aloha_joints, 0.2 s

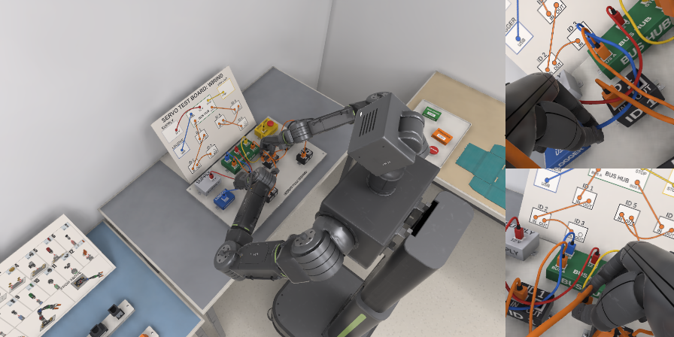R joints 47 50 -74 113 28 -49 85, 503 -104 910, 2 44 -90, 100 -4 0, 2, tips 13 28 105, 13 48 106, 6 37 53, -9 36 47, -18 35 42. L joints 40 22 -72 101 9 -81 72, 485 21 853, 0 -1 -100, -100 -1 0, 0, tips 12 -36 105, 14 -43 105, 6 -37 60, -8 -34 53, -17 -33 48. Torso joints 794. Base. Camera -25 522 2067, 38 -40 -84, -75 -67 -2
[0.691, 0.390, -1.253, 1.767, 0.161, -1.407, 1.260, 0.00, 0.012, -0.036, 0.105, 0.014, -0.043, 0.105, 0.006, -0.037, 0.060, -0.008, -0.034, 0.053, -0.017, -0.033, 0.048, 0.816, 0.865, -1.284, 1.965, 0.491, -0.859, 1.477, 0.03, 0.013, 0.028, 0.105, 0.013, 0.048, 0.106, 0.006, 0.037, 0.053, -0.009, 0.036, 0.047, -0.018, 0.035, 0.042, 0.794, 0.000, 0.000, 0.000]

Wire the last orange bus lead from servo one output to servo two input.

[0.684, 0.422, -1.220, 1.817, 0.193, -1.386, 1.267, 0.00, 0.014, -0.049, 0.100, 0.017, -0.029, 0.099, 0.006, -0.037, 0.058, -0.008, -0.034, 0.052, -0.017, -0.033, 0.046, 0.816, 0.865, -1.284, 1.965, 0.491, -0.860, 1.477, 0.00, 0.016, 0.043, 0.100, 0.016, 0.034, 0.101, 0.006, 0.037, 0.054, -0.009, 0.036, 0.047, -0.018, 0.035, 0.042, 0.794, 0.000, 0.000, 0.000]
